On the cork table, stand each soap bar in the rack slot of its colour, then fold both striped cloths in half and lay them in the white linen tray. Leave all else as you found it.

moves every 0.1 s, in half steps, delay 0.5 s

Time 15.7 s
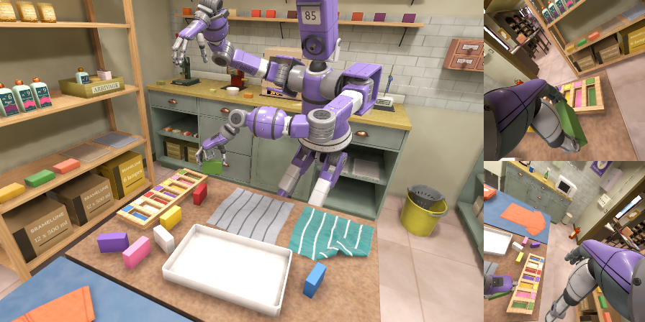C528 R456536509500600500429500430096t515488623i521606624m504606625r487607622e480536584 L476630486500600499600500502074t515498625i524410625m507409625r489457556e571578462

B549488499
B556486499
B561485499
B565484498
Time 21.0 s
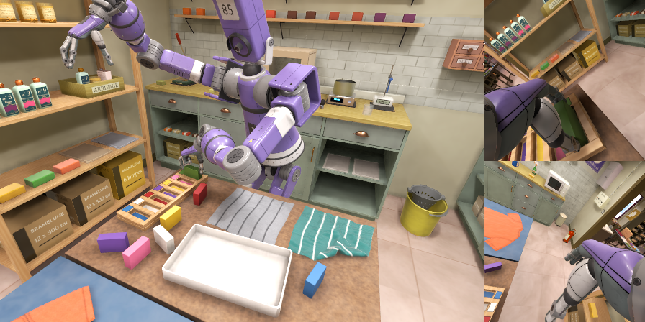C528 R383536469500600500428500431096t515488623i521606624m504606625r487607622e407536543 L452650504500600500588500453074t515498625i524410625m506409625r489457556e506599424

Lt500501500i500499500m500499500
Lt500501500i500498500m500498500
Lt500501500i500498499m500498500
Lt500501500i500497500m500497500
Lt500504500i500495500m500494500r500501504
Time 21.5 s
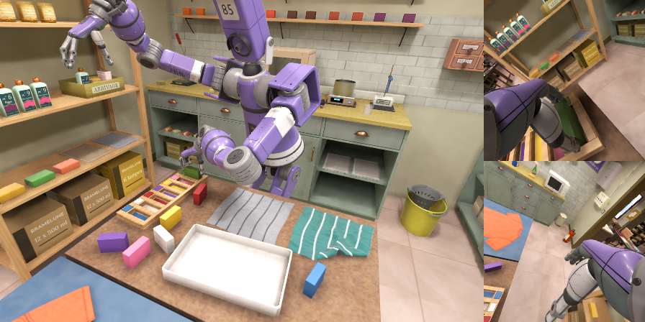C528 R383536469500600500428500431096t515488623i521606624m504606625r487607622e407536543 L452650504500600500588500453075t515499624i524409625m506409625r489457556e506599424

Li500495500m500495500r501502506
Lt500502500r501502508
hold
L500494500t500504500i500496500m500495500r500501504
L500484500t500505499i499497500m500494500r500500502
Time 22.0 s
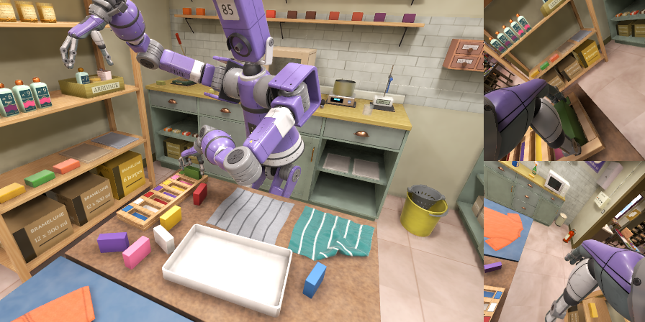C528 R383536469500600500428500431096t515488623i521606624m504606625r487607622e407536543 L452650504500600500588500453083t515503624i524405625m506405625r489457556e506599424

L502468499500502500500i499497500e488476492
L503450497500506500500t500501500i500498500m500498500r500500501
L504452486500516500500
L510472471499532498500
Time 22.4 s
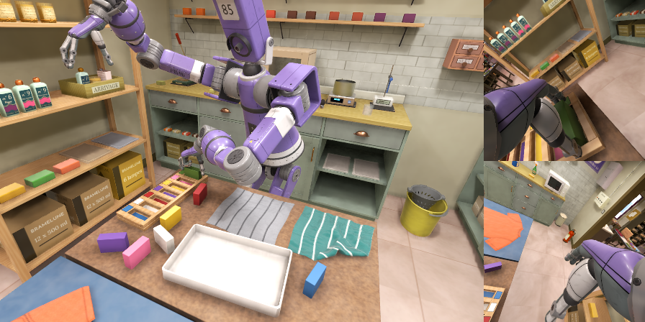C528 R383536469500600500428500431096t515488623i521606624m504606625r487607622e407536543 L452650504500600500588500453089t515505624i524402625m506402625r490460564e506599424

L517492458499548498500
L520498449502556499500
L521500447502558499500
L519500445502560499500
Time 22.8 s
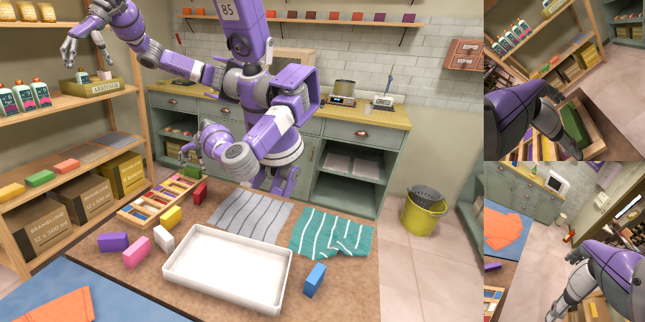C528 R383536469500600500428500431096t515488623i521606624m504606625r487607622e407536543 L453641503500600500586500448096t515510624i524396625m506396625r490460566e504592421

L518500446502558499500
L517500445500558500500
L519500448500560500500
L521500447500562500500
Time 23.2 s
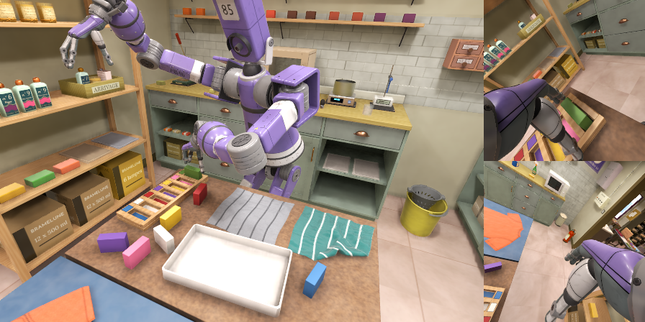C528 R383536469500600500428500431096t515488623i521606624m504606625r487607622e407536543 L456640494500600500564500423096t515510624i524396625m506396625r490460566e508583413

L520504449502560499500
L520512452500556497500
L517518460499546498500
L510520474500530500500
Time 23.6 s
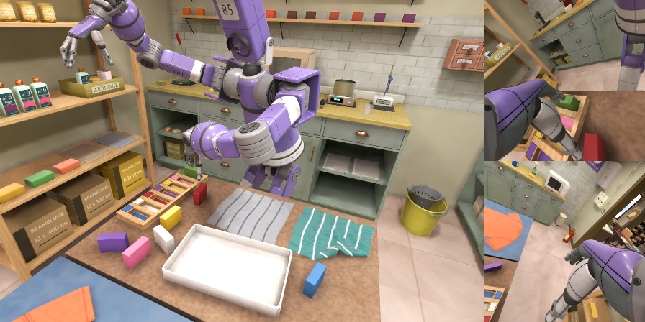C528 R383536469500600500428500431096t515488623i521606624m504606625r487607622e407536543 L461640481500600500519500402096t515510624i524396625m506396625r490460566e513573407

L505516488500514500500
L502508496
L502504499497502500500
hold
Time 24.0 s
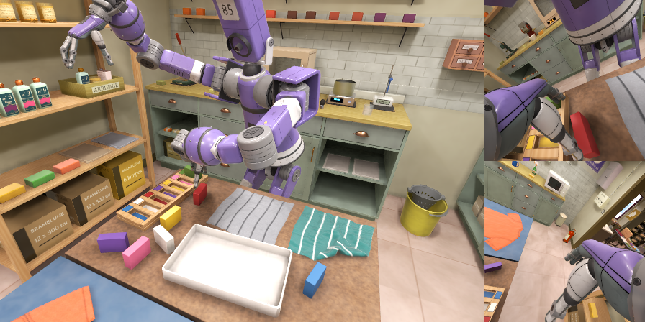C528 R383536469500600500428500431096t515488623i521606624m504606625r487607622e407536543 L465641472501600501483501402096t515510624i524396625m506396625r490460566e514575407

hold
L498510501500498500500
L496524501e495506504
L497536500
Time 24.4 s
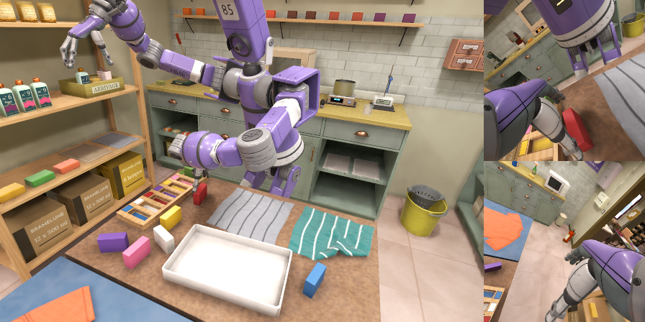C528 R383536469500600500428500431096t515488623i521606624m504606625r487607622e407536543 L466644470500600501473501404096t515510624i524396625m506396625r490460566e514577408

L497540500t500498500i500502500m500503500
L500532500t500493502i500502501
L500520500t500498500i500501500m500502500
L500510500
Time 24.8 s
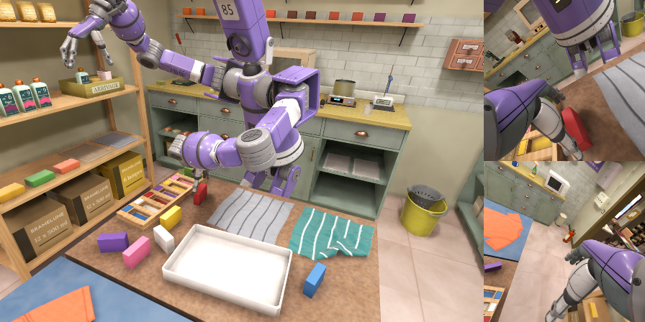C528 R383536469500600500428500431096t515488623i521606624m504606625r487607622e407536543 L466646470501600500473500404096t515510624i524396625m506396625r490460566e514577408

L500504500t500503499
hold
Lt500494500i500506500m500506500
Lt500488500i500511500m500511500
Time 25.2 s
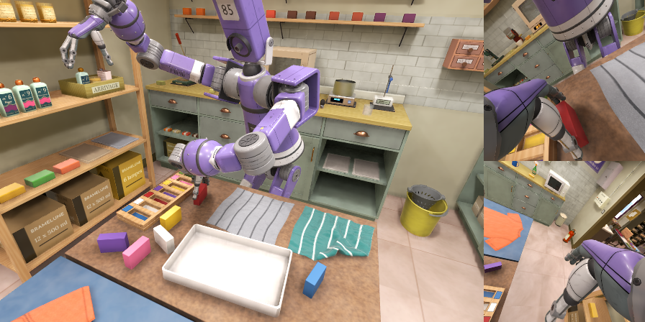C528 R383536469500600500428500431096t515488623i521606624m504606625r487607622e407536543 L465653470501600500473500404093t515506625i524398625m506398625r490460566e513581409

Lt500488500i500512500m500512500
Lt500499500i500499500m500501500
Lt500489501i499503501m500504500r500500499
Lt501472500i499511501m500511499r500500497
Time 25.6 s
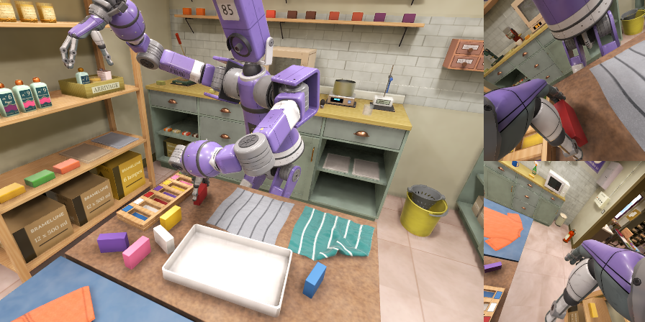C528 R383536469500600500428500431096t515488623i521606624m504606625r487607622e407536543 L465654470500600500473500404094t515508624i524398625m506399625r490460566e513582410

Lt502459495i499520500m500520497
Lr500500497
Lt502461494i499521499m500521497r500500497
hold
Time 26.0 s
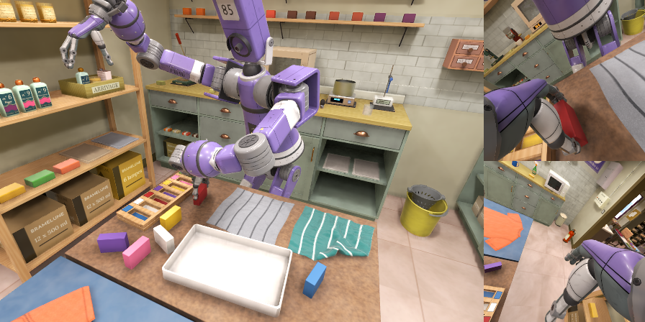C528 R383536469500600500428500431096t515488623i521606624m504606625r487607622e407536543 L465654470500600500473500404078t515499624i524406626m506407625r490460566e513582410

Lr500500497
hold
Lr500499497
hold
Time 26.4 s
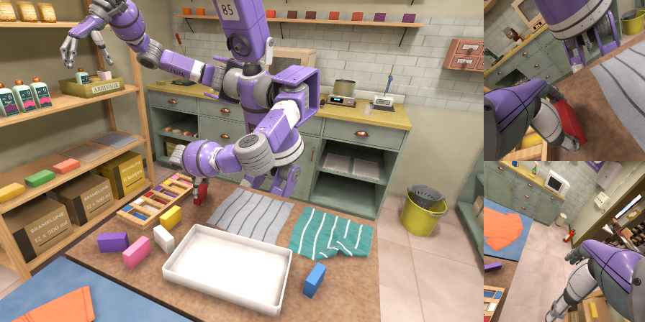C528 R383536469500600500428500431096t515488623i521606624m504606625r487607622e407536543 L465654470500600500473500404074t515496625i524408626m507407625r490460562e513582410

hold
L500494500t503461494r500499498
L500484500
L497468500500496500500
L492456496498490501500r500499499
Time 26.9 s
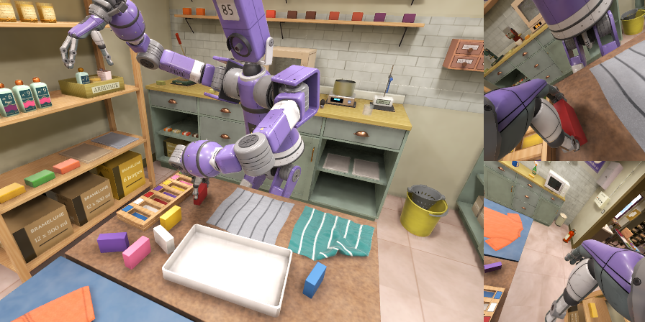C528 R383536469500600500428500431096t515488623i521606624m504606625r487607622e407536543 L465654470500600500473500404074t515497625i524408625m507408625r490459558e513582410

L478450492500476500500e507468486
L461452488500460500500e508468488
L449462485500450500500e508476491
L442474483501442502500e509482492
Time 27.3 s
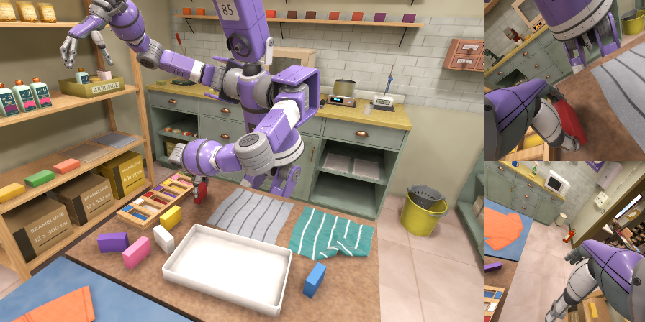C528 R383536469500600500428500431096t515488623i521606624m504606625r487607622e407536543 L465652470501600500474500404074t516497625i524408625m507408625r490458556e513581409

L442488483501440502500e506488495
L442494483500440500500e500486497
L442500483500440500500e494486499
L442502483498440501500e491484502
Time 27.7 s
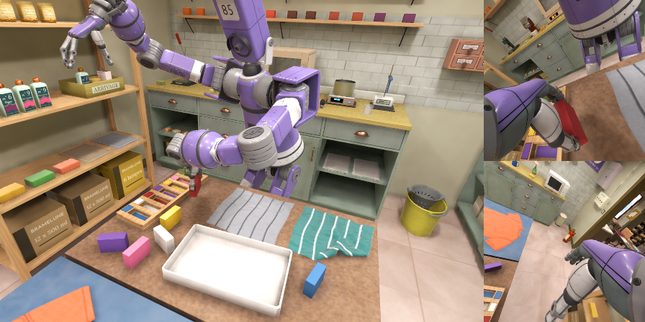C528 R383535469500600500428500431096t515488623i521606624m504606625r487607622e407535543 L458641467500600499500499400074t516497625i524408625m507408625r490457556e515574407

L443504482500440503500e485480504
L442506483501440502500
L446510485500444500500
L450508487500448500500
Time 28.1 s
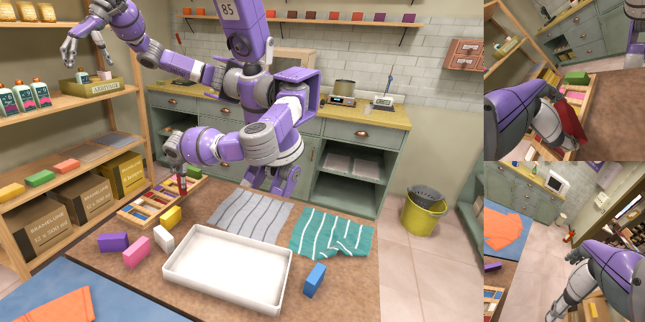C528 R383536469500600500428500431096t515488623i521606624m504606625r487607622e407535543 L447639464501600500539500408074t516497625i524408625m507408625r490457556e515572406

L464504488500462503500
L481502493498478501500
L493500498500490500500
hold
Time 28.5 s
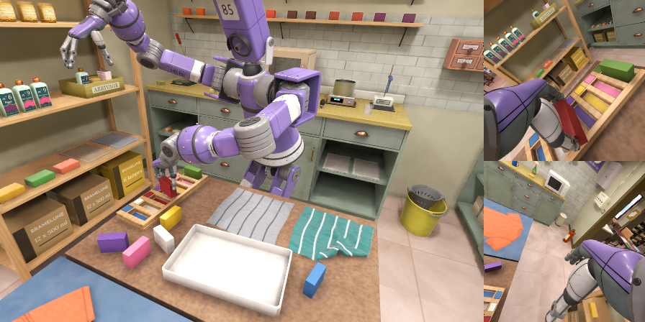C528 R383536469500600500428500431096t515488623i521606624m504606625r487607622e407536543 L434641460500600500574500433074t516497625i524408625m507408625r490457556e512568407

hold
L500500500
L500502500
L500508500
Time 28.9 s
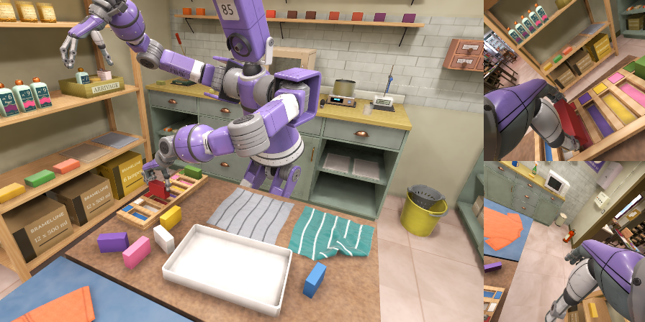C528 R383536469500600500428500431096t515488623i521606624m504606625r487607622e407536543 L428642458500600500588500453074t516497625i524408625m507408625r490457556e508568409

L503518500
L503524500
L502528499e495510504
L500526500
L500520500
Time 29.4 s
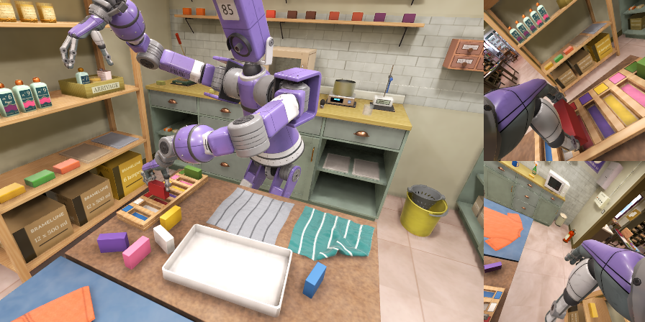C528 R383536469500600500428500431096t515488623i521606624m504606625r487607622e407536543 L428642458500600500588500453074t516497625i524408625m507408625r490457556e508568409

L500514500
L500510500
hold
hold
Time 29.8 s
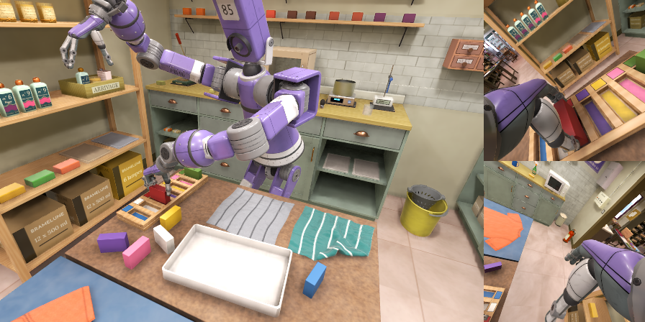C528 R383536469500600500428500431096t515488623i521606624m504606625r487607622e407536543 L428648458500600500588500453074t516497625i524408625m507408625r490457556e508571410

hold
L500500500t501480500i499510501m499511500
Lt501500500i500500501m500501500
Lt500501500i500499500m500499500
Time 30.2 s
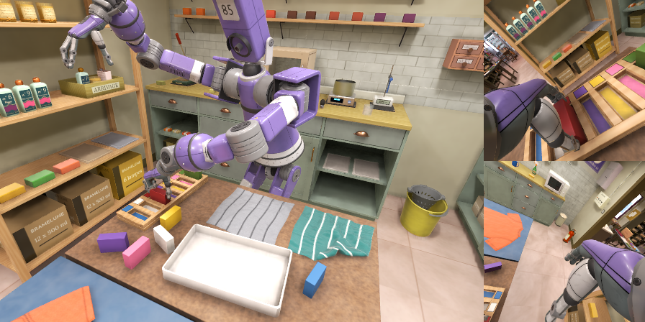C528 R383536469500600500428500431096t515488623i521606624m504606625r487607622e407536543 L428650458500600500588500453074t516497625i524408625m507408625r490457556e507573410

Lt500501500i500499500m500498500
Lt500501500i500498500m500498500
Lt500502500i500497500m500497500
Lt499506500i500495500m500495500r500501504
Lt499505500i500497500m500497500r500503506
Lr500503507
Lr500501506
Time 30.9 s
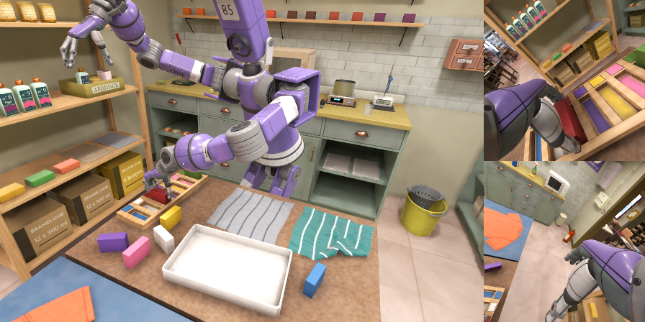C528 R383536469500600500428500431096t515488623i521606624m504606625r487607622e407536543 L428650458500600500588500453080t516500625i524405626m506405625r490457556e507573410

L500496500t500505499i500495499m500494500r500500504
L500492500r500499503
L502480499r500500502
L502466499m500499500
L511458491500498500500
